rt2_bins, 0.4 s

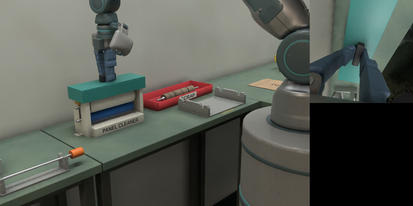R 634 157 174, 1 1 -100, -100 0 -1, 17. Base. Camera -365 861 454, 71 -64 -30, -68 -73 -3

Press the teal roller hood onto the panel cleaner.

0 128 128 129 128 127 128 232 128 128 128
